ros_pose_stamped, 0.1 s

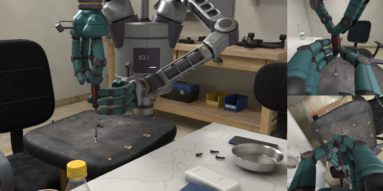R 845 -259 220, 1 0 -100, -89 -45 -1, 21, tips 0 -23 231, 37 5 232, 0 26 234, -37 14 235. L 827 -237 127, 75 -67 -1, -67 -75 0, 18, tips 0 26 232, 37 -26 234, 0 -21 235, -37 -14 234. Camera 2074 -178 461, -97 8 -25, 8 100 1
right_pose: {position: {x: 0.8450, y: -0.2594, z: 0.2201}, orientation: {x: -0.851, y: 0.526, z: -0.002, w: 0.002}}
right_gripper: {position: 0.0207}
right_thumb: {thumb_x: 0.0000, thumb_y: -0.0231, thumb_z: 0.2312}
right_index: {index_x: 0.0368, index_y: 0.0047, index_z: 0.2324}
right_middle: {middle_x: 0.0000, middle_y: 0.0259, middle_z: 0.2342}
right_ring: {ring_x: -0.0368, ring_y: 0.0144, ring_z: 0.2348}
left_pose: {position: {x: 0.8268, y: -0.2372, z: 0.1267}, orientation: {x: 0.663, y: -0.253, z: 0.659, w: 0.251}}
left_gripper: {position: 0.0184}
left_thumb: {thumb_x: 0.0000, thumb_y: 0.0260, thumb_z: 0.2319}
left_index: {index_x: 0.0368, index_y: -0.0259, index_z: 0.2337}
left_middle: {middle_x: 0.0000, middle_y: -0.0207, middle_z: 0.2350}
left_ring: {ring_x: -0.0368, ring_y: -0.0144, ring_z: 0.2343}

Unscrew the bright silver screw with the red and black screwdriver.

right_pose: {position: {x: 0.8470, y: -0.2534, z: 0.2171}, orientation: {x: -0.948, y: 0.317, z: -0.001, w: 0.003}}
right_gripper: {position: 0.0060}
right_thumb: {thumb_x: 0.0000, thumb_y: -0.0131, thumb_z: 0.2275}
right_index: {index_x: 0.0369, index_y: 0.0050, index_z: 0.2326}
right_middle: {middle_x: 0.0000, middle_y: 0.0189, middle_z: 0.2322}
right_ring: {ring_x: -0.0369, ring_y: 0.0062, ring_z: 0.2320}
left_pose: {position: {x: 0.8273, y: -0.2387, z: 0.1266}, orientation: {x: 0.663, y: -0.254, z: 0.658, w: 0.251}}
left_gripper: {position: 0.0034}
left_thumb: {thumb_x: 0.0000, thumb_y: 0.0208, thumb_z: 0.2302}
left_index: {index_x: 0.0369, index_y: -0.0230, index_z: 0.2335}
left_middle: {middle_x: 0.0000, middle_y: -0.0185, middle_z: 0.2340}
left_ring: {ring_x: -0.0369, ring_y: -0.0127, ring_z: 0.2337}
